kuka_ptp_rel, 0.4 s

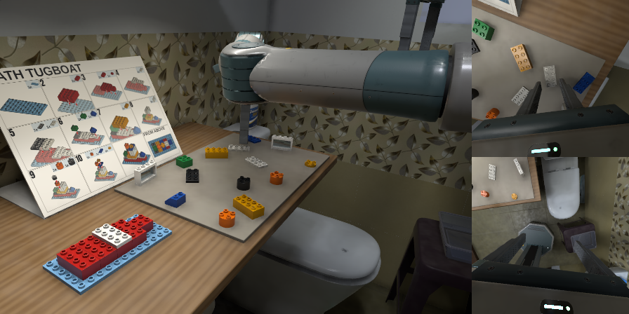R joints 123 41 -83 123 -53 99 -93, 407 -170 322, 0 0 -100, 0 -100 0, 128. L joints 86 21 -82 72 -96 95 -85, 723 125 51, 0 0 -100, 70 -71 0, 48. Torso joints 681. Camera 32 829 385, 66 -65 -38, -68 -73 5

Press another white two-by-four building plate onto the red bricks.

R: PTP_REL {A1 -0.03, A2 0.07, A3 0.00, A4 0.00, A5 -0.02, A6 0.01, A7 -0.06}
L: PTP_REL {A1 -0.01, A2 -0.33, A3 -0.09, A4 -0.55, A5 0.04, A6 0.08, A7 -0.38}
